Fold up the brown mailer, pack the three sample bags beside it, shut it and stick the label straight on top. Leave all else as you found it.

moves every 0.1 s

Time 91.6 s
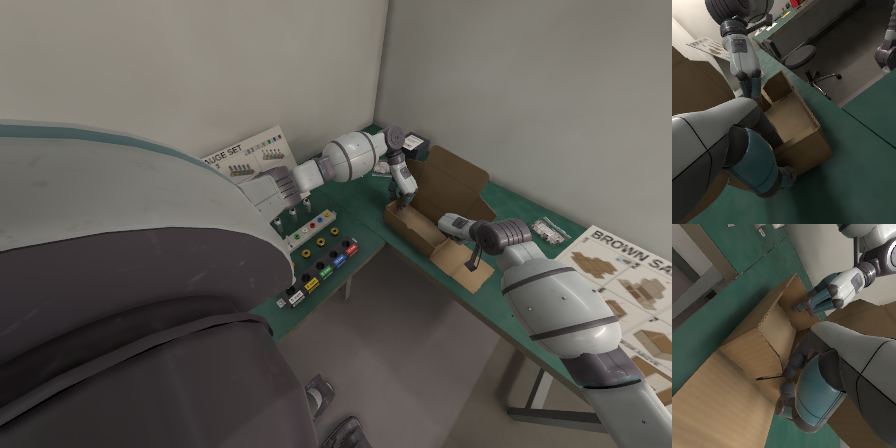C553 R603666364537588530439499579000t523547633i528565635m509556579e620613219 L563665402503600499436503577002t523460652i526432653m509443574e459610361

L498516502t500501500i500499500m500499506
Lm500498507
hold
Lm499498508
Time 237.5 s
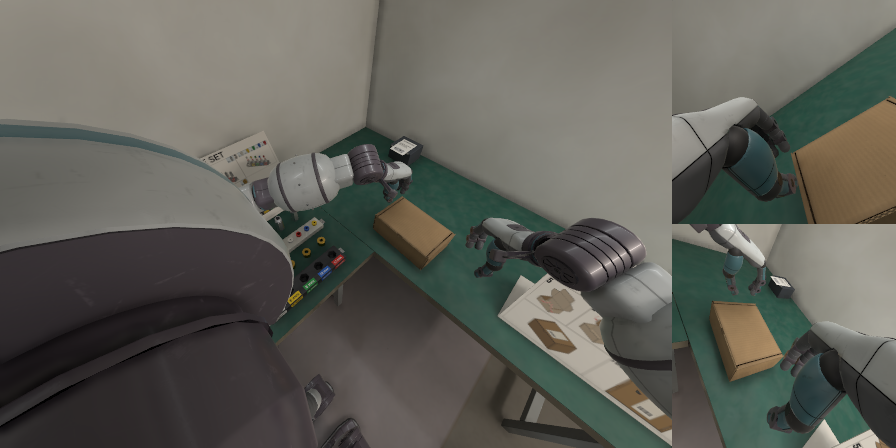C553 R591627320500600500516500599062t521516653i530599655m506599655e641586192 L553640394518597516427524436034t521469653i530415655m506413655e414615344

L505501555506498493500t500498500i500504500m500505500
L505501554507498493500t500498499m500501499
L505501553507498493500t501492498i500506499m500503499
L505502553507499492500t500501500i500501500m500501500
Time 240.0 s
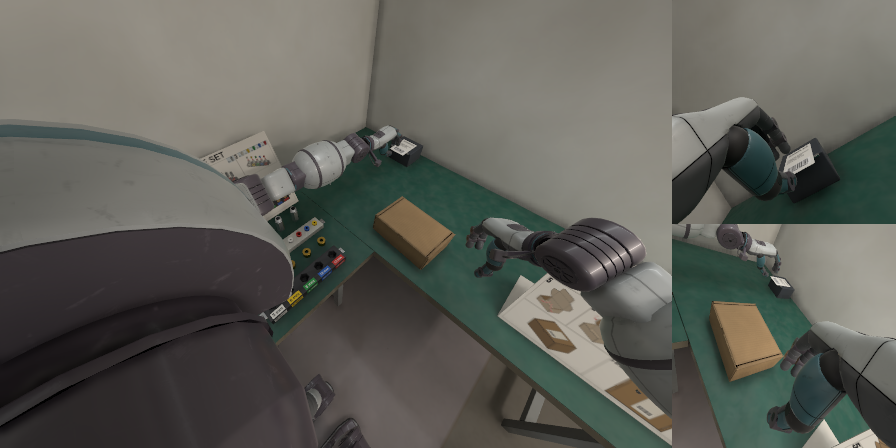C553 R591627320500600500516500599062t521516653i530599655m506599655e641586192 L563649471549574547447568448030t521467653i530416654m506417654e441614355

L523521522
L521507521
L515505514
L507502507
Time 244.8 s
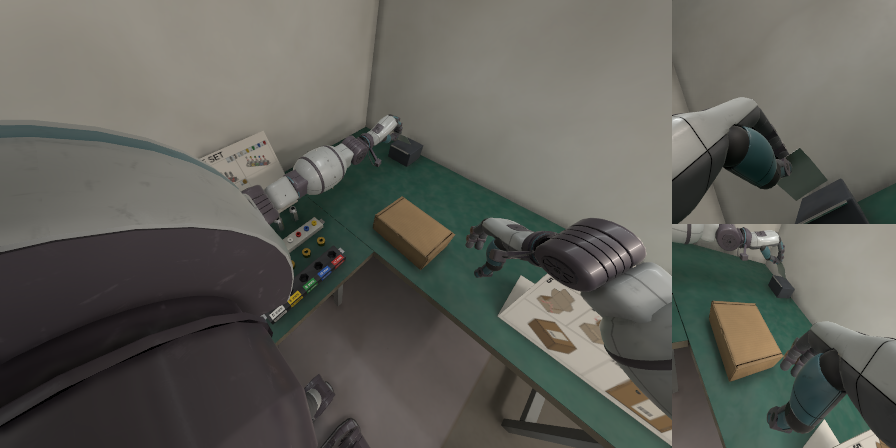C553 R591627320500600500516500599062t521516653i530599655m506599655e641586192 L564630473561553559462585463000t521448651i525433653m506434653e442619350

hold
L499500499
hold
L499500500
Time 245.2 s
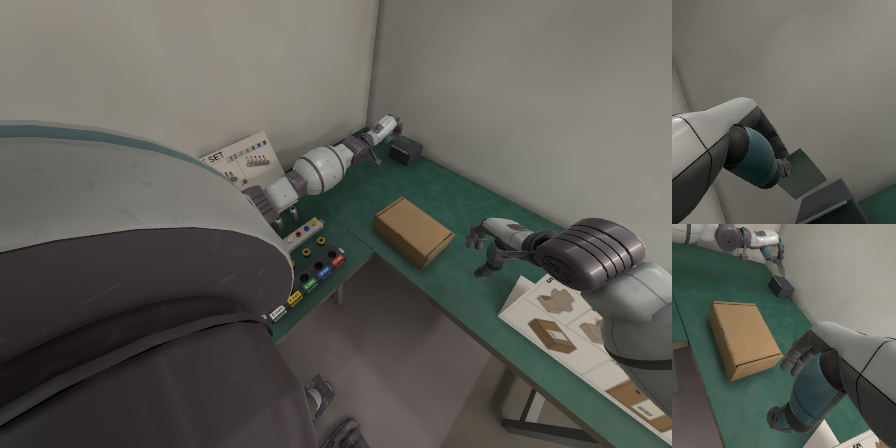C553 R591627320500600500516500599062t521516653i530599655m506599655e641586192 L564630472561553559462585463000t521448652i526433653m506434653e442620350

hold
L500500500t502473487
hold
R500501503499498500500 L501500487
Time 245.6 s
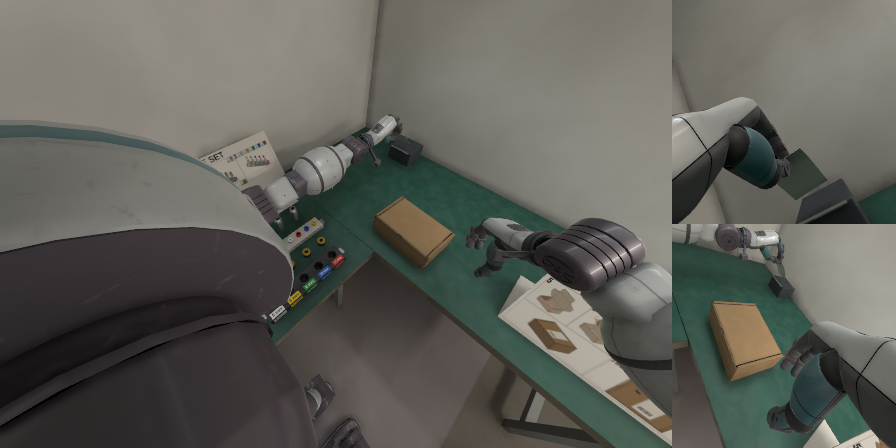C553 R591627320500600500516500599062t521516653i530599655m506599655e641586192 L564630472561553559462585463000t521448652i526433653m505434653e442619350

R501503508498495499500 L501500464500501500500
R501505512498492499500 L500501447
R501505514498490500500 L500499442
R501505514498490500500 L500498441500501500500
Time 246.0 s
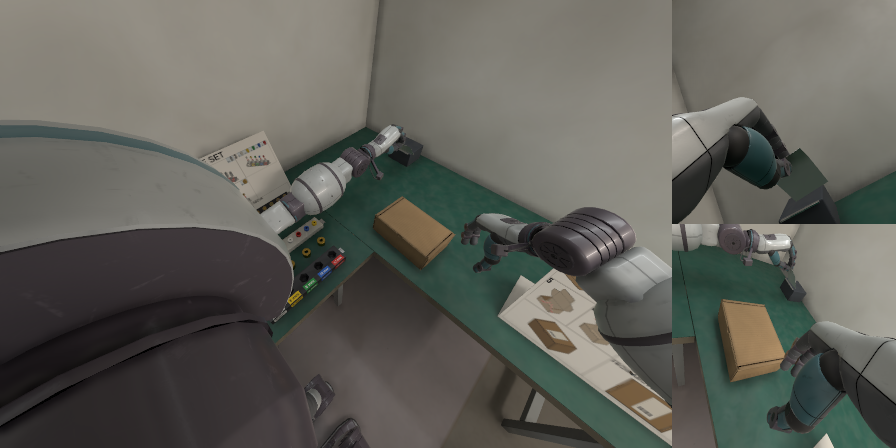C553 R591629325501600497504503600062t521516653i530599655m506599655e641585197 L564630450561553558461585463000t521448651i526433653m505434653e439633335

R502505514498491500500 L500499442t501474488i503523489
R501505513498491499500 L500499443500501499500
R500505513498491499500 L501499442
R501505513498491500500 L501499442501502500500i500519491
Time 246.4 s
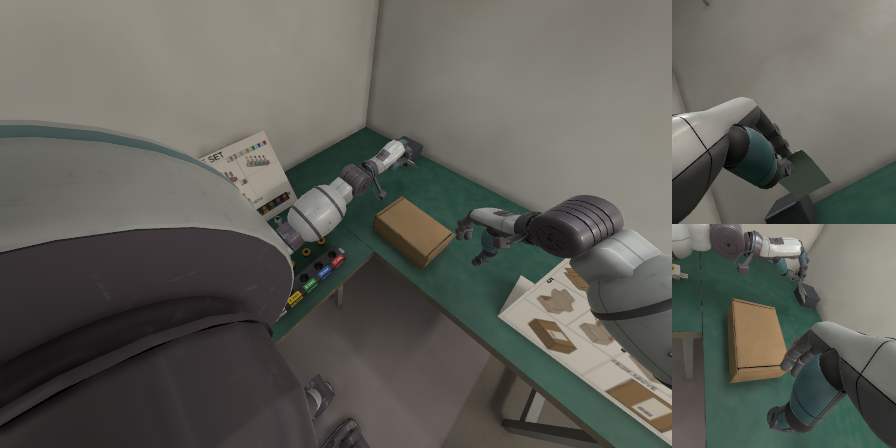C553 R592631331503600494491506599062t521516653i530599655m506599655e641583202 L565630426562553557461585464000t522448652i530434653m505434653e438646314

R501505514497491500500 L501499442
R501505514497490499500 L501499442500502500500i498517492
R501506514498490499500e499494516 L501500442i496514494
R501506513498491500500 L501499442500501499500
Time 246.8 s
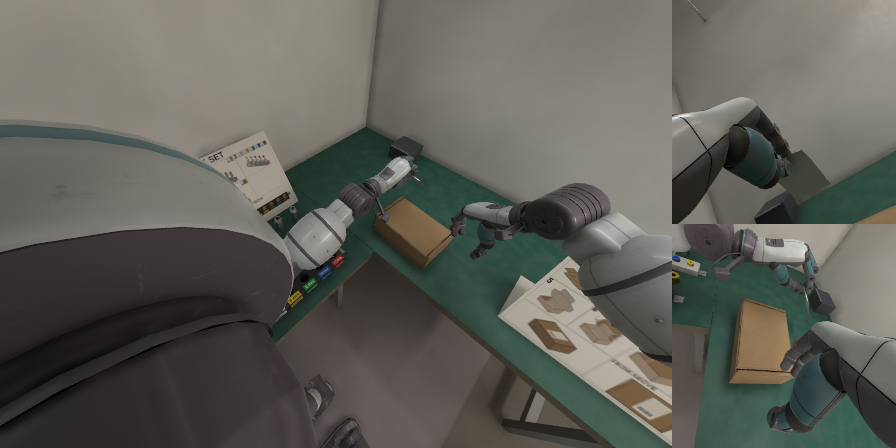C553 R592634336505599491477510597062t521516653i530599655m506599655e640582210 L565630401563553556460585465000t521448652i529434653m505433653e436653293

R501505513498491500500 L501499441500502499500i499518491
R501505513498491500500 L501499441
R501505513498491499500 L501499443i501520490
R500505514498491499500 L501504447i502522489
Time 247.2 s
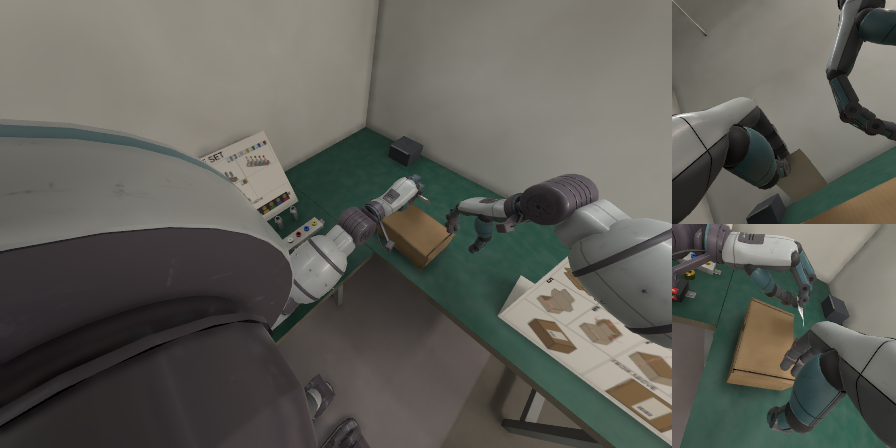C553 R593636342507599488464514592062t521516653i530599655m506599655e639580217 L565630377564553556460585465000t520448651i527434653m505433653e436657271

R501505514498491500500 L501512453500502500500
R501505514498491500500 L499522466i501520490
R501505514498490499500 L496530482i499518491
R500505514498490499500 L494532492498500501500
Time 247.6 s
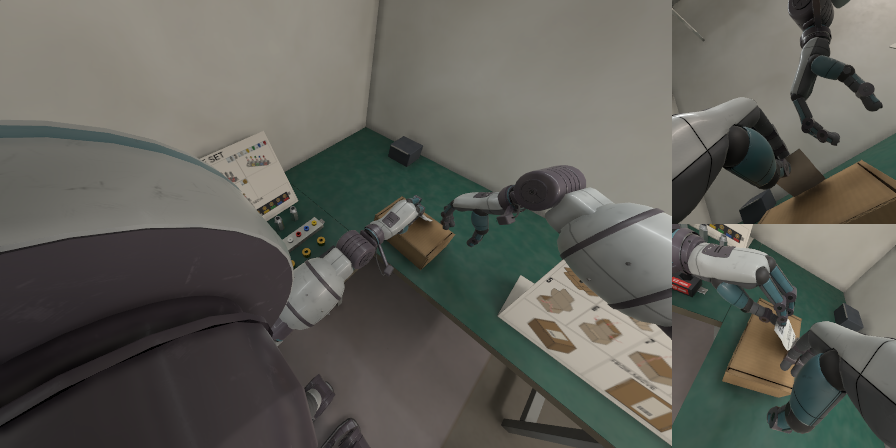C553 R593638347509599486453516587062t521516653i530599655m506599655e636580225 L565638365564553555459585466000t519448651i526434653m505433653e433656257

R501506514497491499500 L493528495495500505500i502521490
R501506513497491500500 L495521496492501509500i500519491m501511494
R501506513498491500500 L496516497490501513500i498516492
R501504510499493499500 L497510498491500512500i495511495
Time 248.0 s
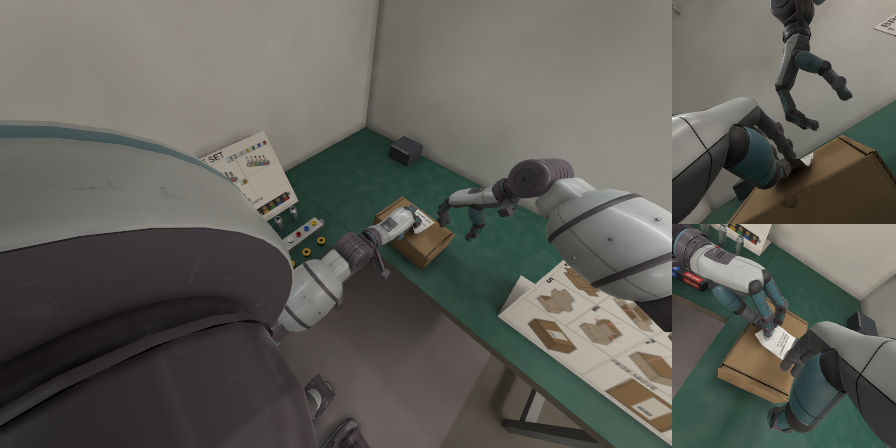C553 R594640353512598484441520578062t521516653i530599655m506599655e633580233 L562648363556567548448574457000t518448651i533435653m505432653e431655255

R500502505 L498505499
R501500501500499500500 L498502500498500502500t506475489i498516493
L498500500i499518492
R499499500
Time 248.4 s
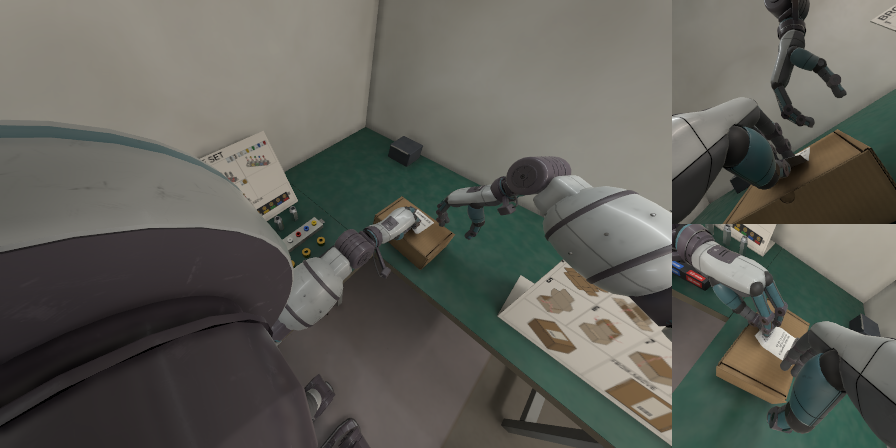C553 R594641354512598484439520577062t521516653i530599655m506599655e632580235 L562649362554571546446571455000t518448651i533435653m505432653e432656256

R494503505 L499500500500499500500i497516493
R486507514e492500516 L500500499500497500500
R479510521
R477510524 Lt508474488i498516492
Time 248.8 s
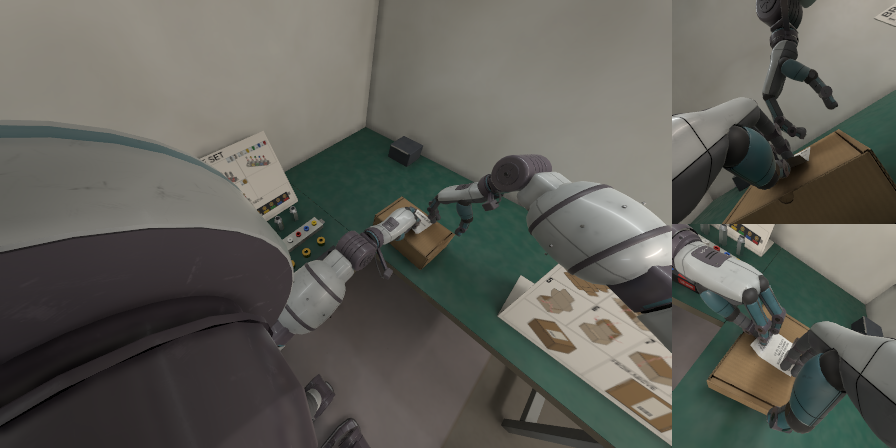C553 R587644360512598484439520577062t521516653i530599655m506599655e628580241 L562649362553571547447571453000t518448651i531435653m505432653e434656253

R478512523
R480512520
R486514514
R493517506
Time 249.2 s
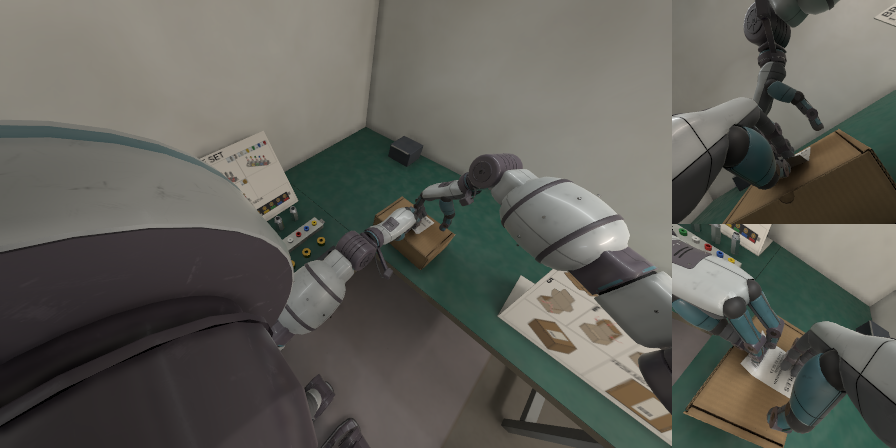C553 R581648367513598484439521577062t521516653i530599655m506599655e622583249 L562649362553571547447571453000t518448651i532435653m505432653e435656253

R498515500
R501509498
Lt509474488m502512493
hold
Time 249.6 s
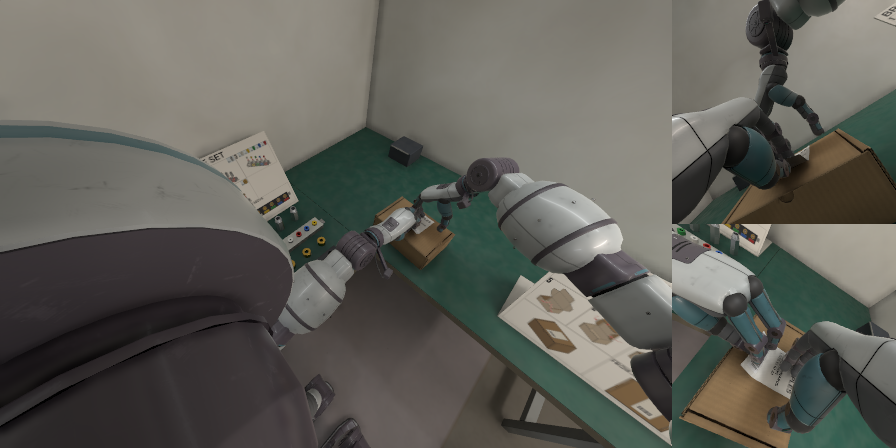C553 R580651368511598485439518577061t521516653i529597654m506599654e621585249 L562650363553571547447571453000t519448651i532435653m506433653e435656253

Ri501503501
R501507498498500498500 Lt505486495i498509496m500506497
Ri501504501 Lt499500500i500501500m499500500
Li500499500m499499500
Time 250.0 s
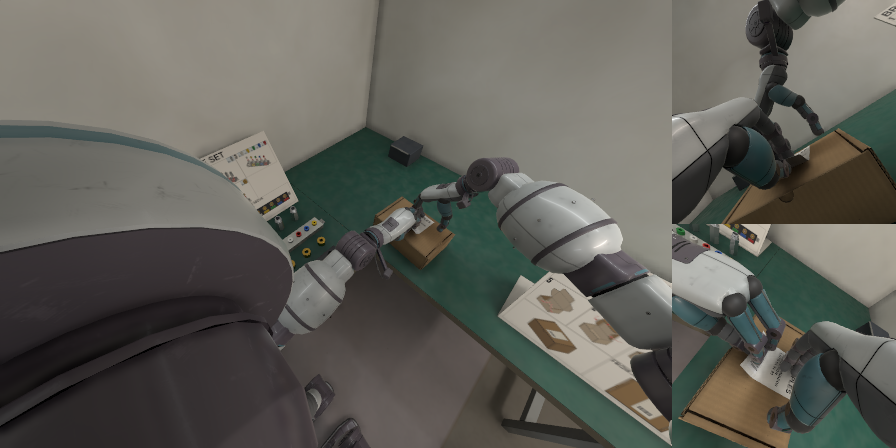C553 R580651368511598485439519577061t521516653i530597654m506599654e621585249 L562650362553571547447571453000t518450652i532434653m506432653e435656253

Ri501505500 Lt500501500m499499500
Li500499500m500499500
Ri501506501 Lt500501499i500499500m500498500
R501507498 Lt501504499i500495500m500495500
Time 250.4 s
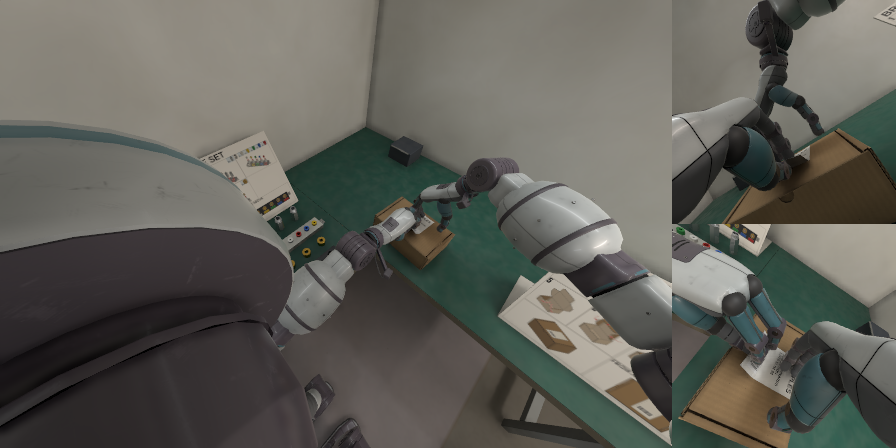C553 R580651368512598485439519577061t521516653i530597654m506599654e621585249 L562650362553571547447571453000t518452652i532433653m506430653e435656253

Ri501506501 Lt502511500i500490501m500491501
Ri501507501 Lt503513501i499490501m500492501
Lt504512501i498493501
Lt504510501m500498500
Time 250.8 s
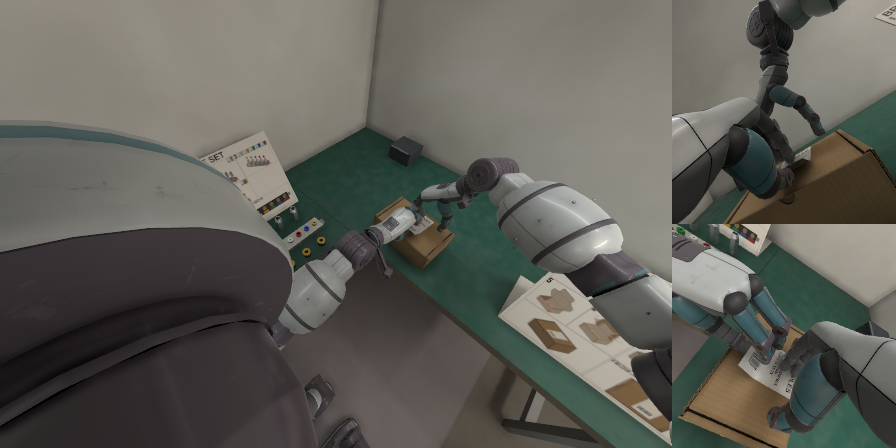C553 R580651368511598485439519577061t521517653i530597655m506599654e621585249 L562649363553570547447571453018t519461652i531423654m506422654e435656253

Ri500508500 Lt504509501m500499500
Lt505509501i500499500
Lt505509502i500499500
Ri500508501
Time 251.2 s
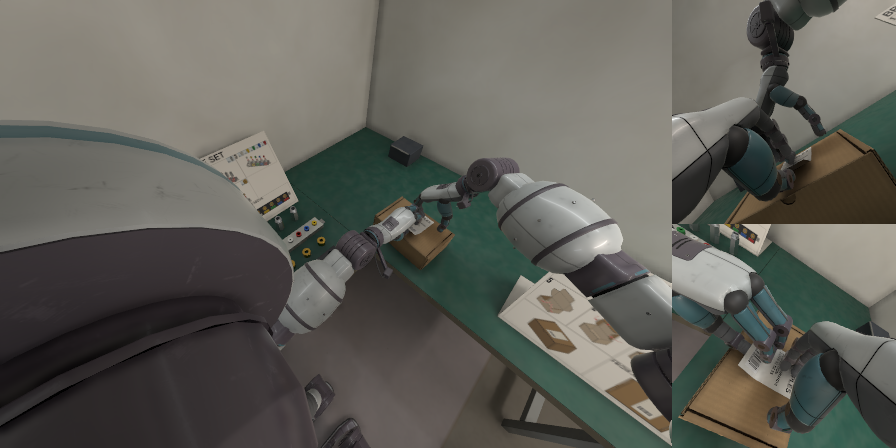C553 R580651368512598485439519577062t521516653i530599654m506599654e621585249 L562649363553570547447571454022t521464652i530421654m506421654e435656253

Ri500509501 L500500498t504509503
hold
L501501499
L501502499499499500500t503507502
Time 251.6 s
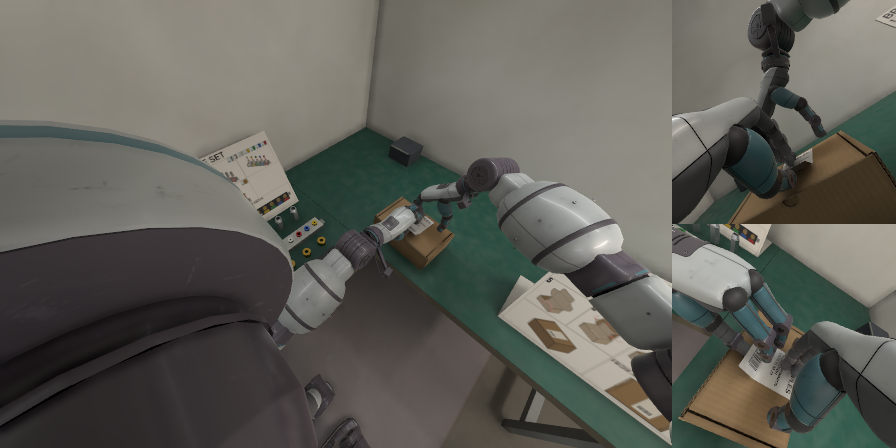C553 R580650368511598485439518577063t521516653i530600655m506599654e621585249 L562648363553570547447571454023t522464653i530421654m506421654e435656254

L501501499
Ri500506500 L499502497
Ri500505500 L495502494t502505501
L492502492t502505501
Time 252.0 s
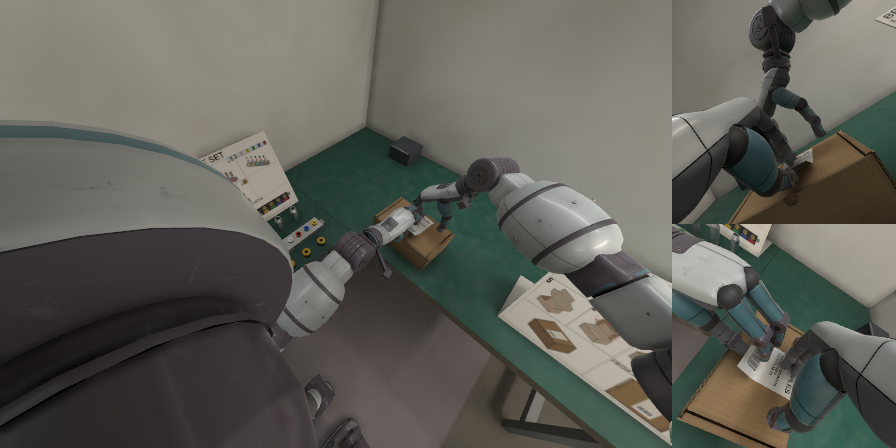C553 R580651368511598485439518577063t521516653i530601655m506599654e621585249 L560648361553570547448571453023t523464654i530421654m506421654e435656251

L490501490
Ri499504500 L489501490t500504500
L490501492t499503500
Ri500502501 L489500491t499501500
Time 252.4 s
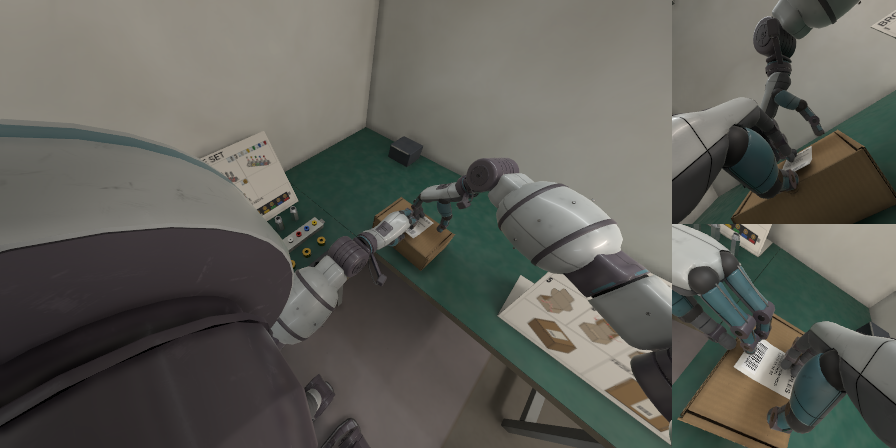C553 R580651368511598485439519577063t521516653i530601654m506599654e621585249 L556648357553570547448571453024t524466654i530421654m506421654e431654247

L485498487t498501500
Ri500502501 L486496488t498499499
Ri500502500 L492498494t498497499
Lt499496499
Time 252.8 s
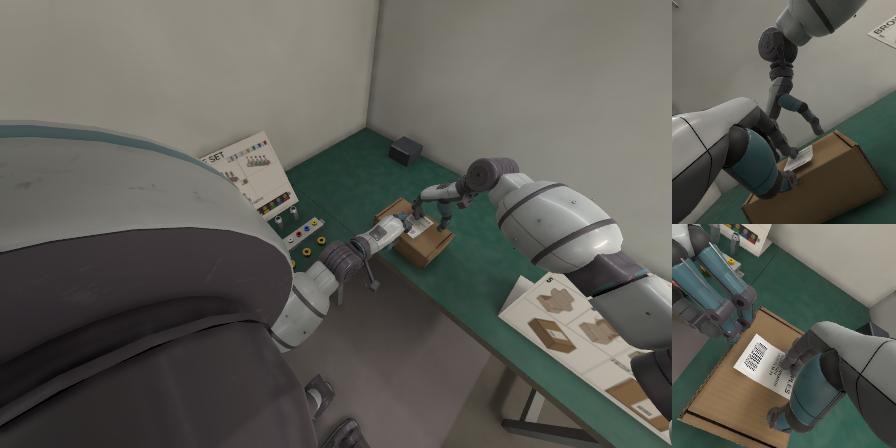C553 R580650368511598485439519577063t521516653i530601655m506599654e621585249 L552647353553570547448571453024t522466653i530421654m506421654e425652243

Ri500501500
hold
Ri499501501
Ri499500501
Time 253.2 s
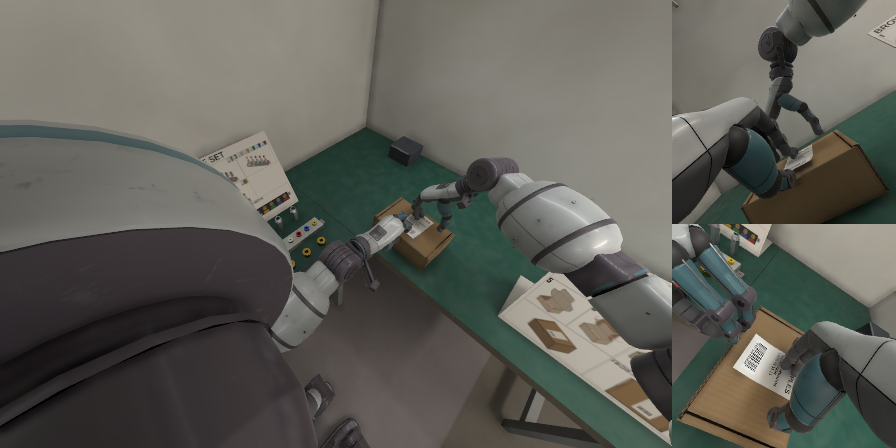C553 R580651368511598485439519577063t521516653i530601655m506599654e621585249 L552647353553570547448571453022t522463653i530421654m506421654e425652243

L501501501
hold
hold
hold
R500498496i500500499 L488485500496501506500e485498518
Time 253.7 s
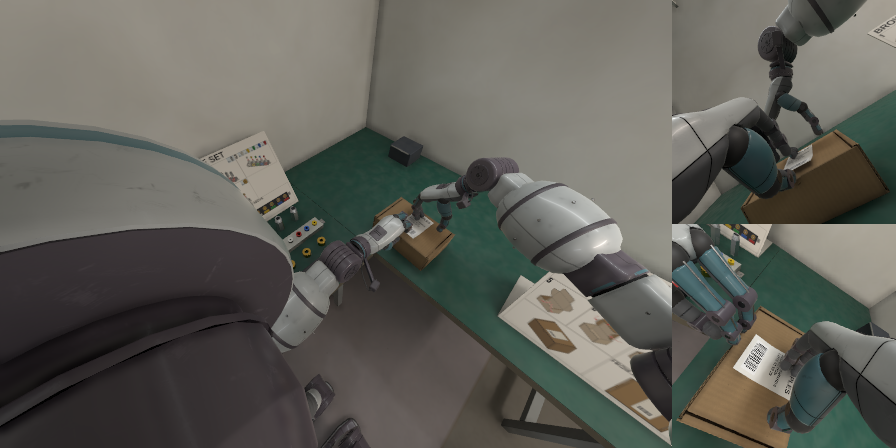C553 R580650368511598485439519577063t521516653i529600655m506599654e621585249 L551647353552571547447570452022t522463653i530421654m506421654e425652243

R496490492498499498500 L475470502492503510500e466494545
R486489487i501499500 L466468517492506511500e460490566
R478497483e506497492 L464478532493510511500e467488569
R483510486 L464483540494512510500e477488565
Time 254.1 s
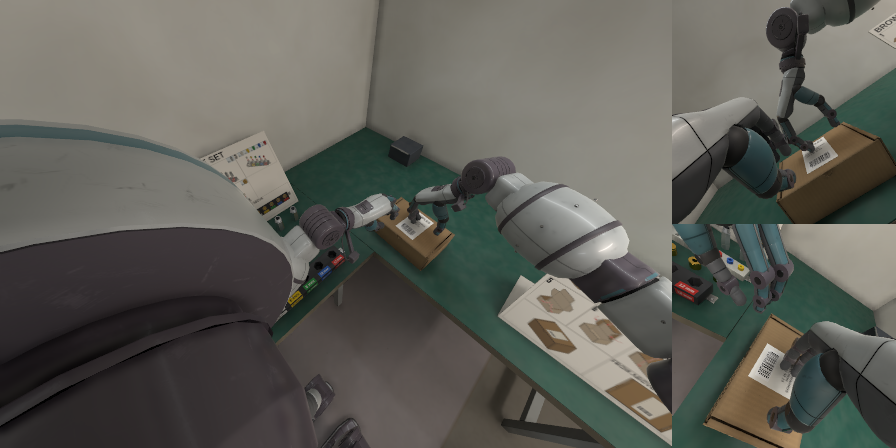C553 R574648361513598484439521576062t521516653i530600655m506599654e624583247 L537635360545583534432556452022t522463653i530421654m506421654e412649265

R495515494 L466482542494512510500e484487561
R500515498 L466484542494512510500e477477565
R501504500 L466482543494512510500e467465571
R499498498 L464484543493512510500e464457570
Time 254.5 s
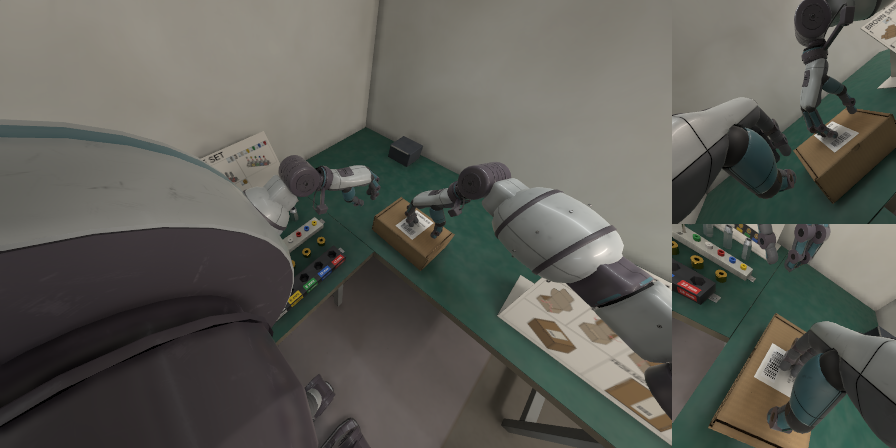C553 R573651361513598484439520576062t521516653i530599655m506599654e623585246 L522628377537591519418542461022t521463653i530421654m506421654e400639292

R496490496i499501500 L467484540494511509500
R488489490 L480488525496506506500
R481496483 L493495509
R484510484 L499501500500500501500
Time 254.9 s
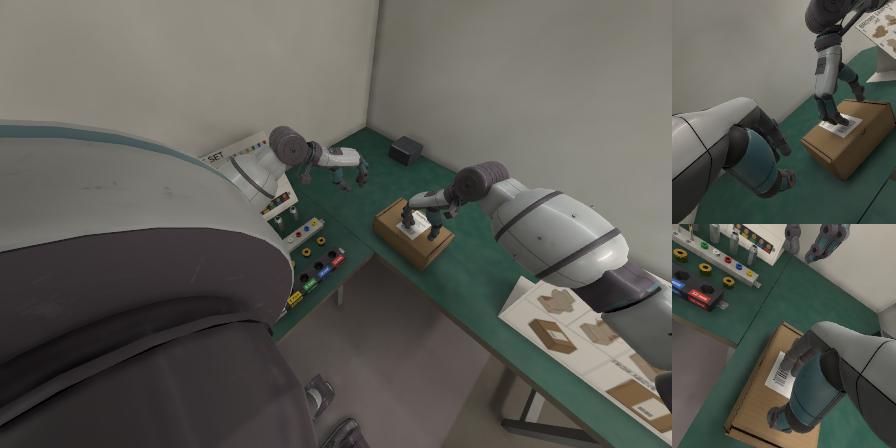C553 R567648356513598484439521576062t521516653i529600655m506599654e625584244 L515624385532594512412534466022t521463653i530421654m506421654e392627308

R493515492
R499513499 L500501500
R500503501
R501486498i501502500
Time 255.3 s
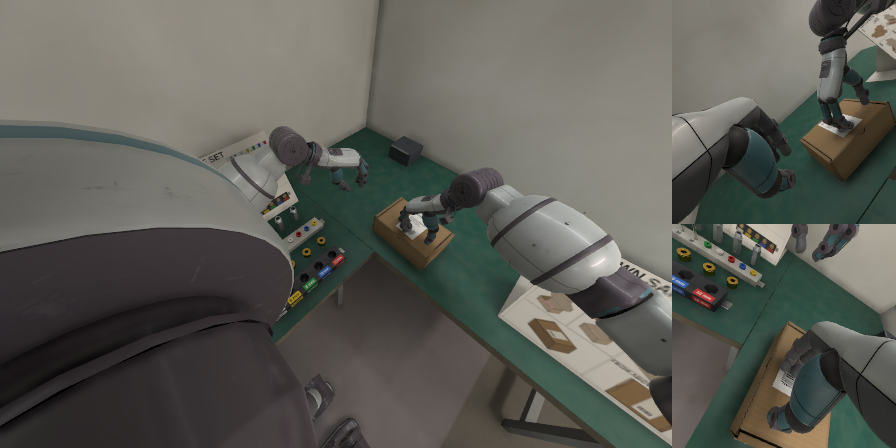C553 R566650355513598484439520576062t521516653i529598655m506599654e624587242 L515624385532594512412534466022t521463653i530421654m506421654e392627308

R503467493e511481497
R511461481e518478485
R518470468e522484471
R523479460e523490462
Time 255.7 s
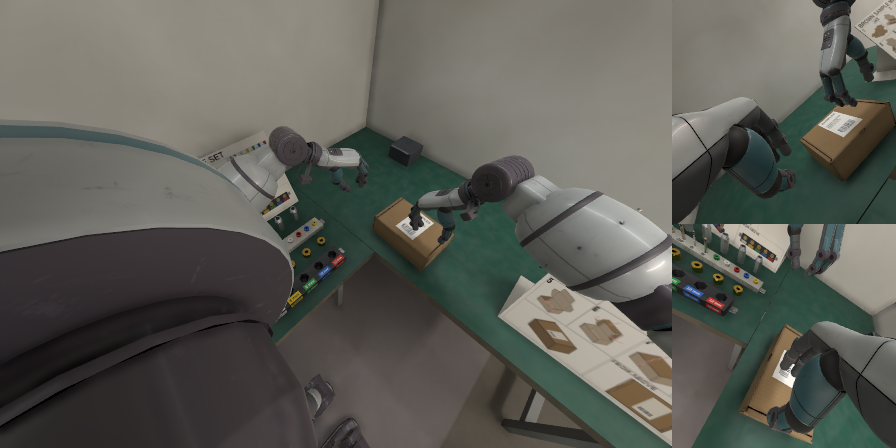C553 R572636345513598484439521576062t521516653i530600655m506599654e631580236 L515624385532594512412534466022t521463653i530421654m506421654e392627308

R525480459i500499500e522489459
R526481459
R525482459
R524483459
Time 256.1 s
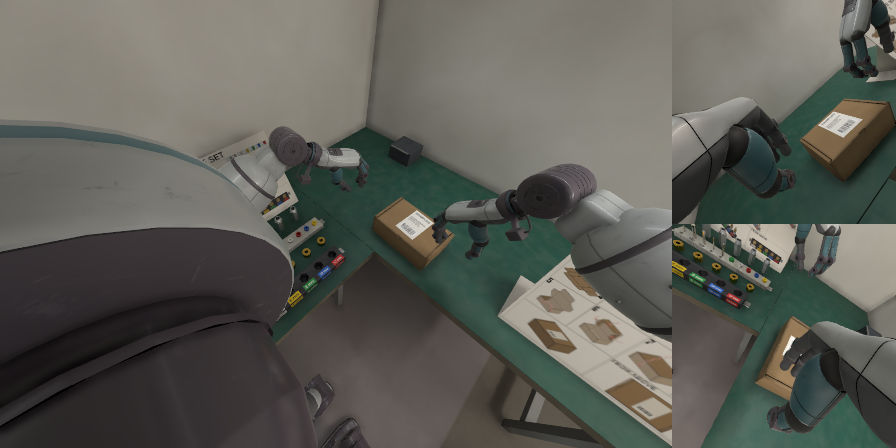C553 R582628328513598485439520576062t521516653i530599655m506599654e640575218 L515624385532594512412534466022t521463653i530421654m506421654e392627308

R524482459
R525482459e513486456
R524483462e511485459
R515489476
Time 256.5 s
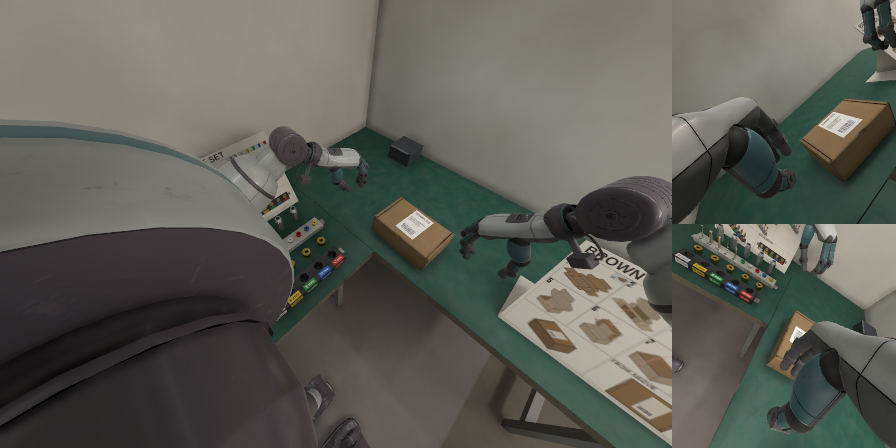C553 R592621313513598485439520576062t521516653i530599655m506599654e645570200 L515624385532594512412534467022t521463653i530421654m506421654e392627308

R506497491
hold
hold
hold
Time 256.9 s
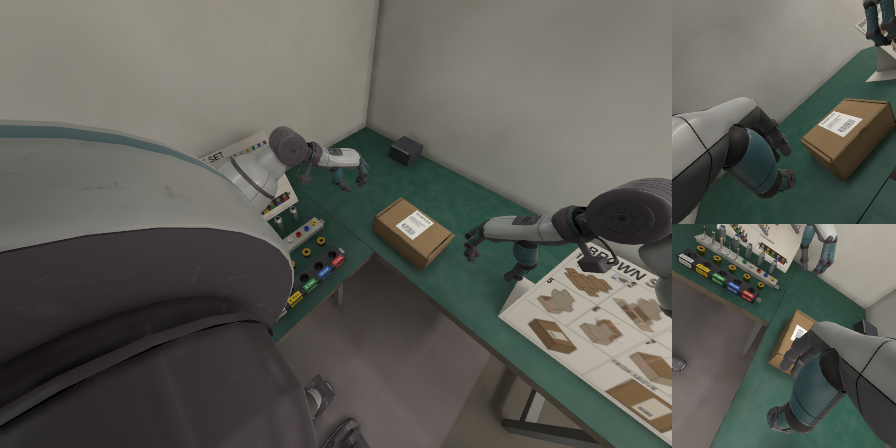C553 R593621312513598484439521576062t521516653i530599655m506599654e646569198 L515624385532594512412534466022t521463653i530421654m506421654e392627308

hold
R500500498 L500499499
L500499499
hold
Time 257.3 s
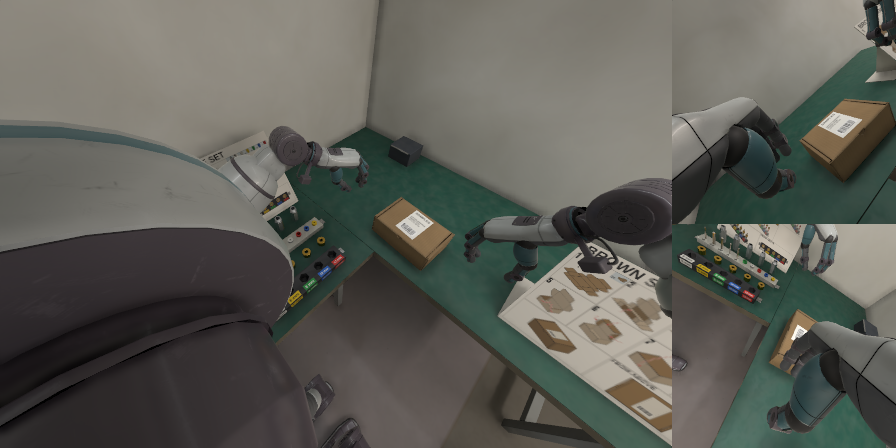C553 R593621311513598484439521576062t521516653i530599655m506599654e646569198 L515624385532594512412534467022t521463653i530421654m506421654e392627308

R500500500
hold
hold
hold
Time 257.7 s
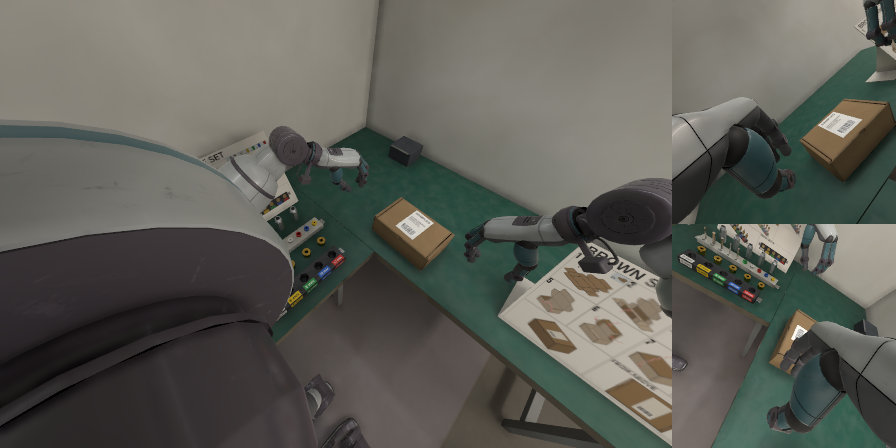C553 R593620311513598484439521576062t521516653i530599655m506599654e646569198 L515624385532594512412534466022t521463653i530421654m506421654e392627308

hold
hold
hold
hold
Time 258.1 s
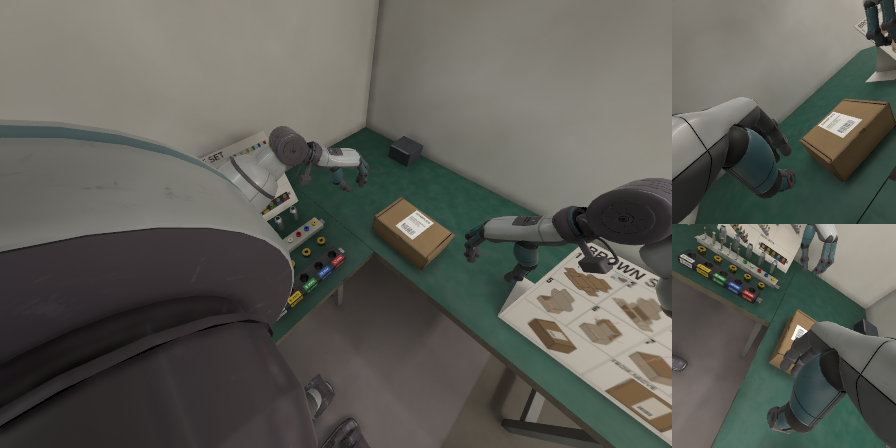C553 R593620311513598484439521576062t521516653i530599655m506599654e646569198 L515624385532594512412534466022t521463653i530421654m506421654e392627308

done
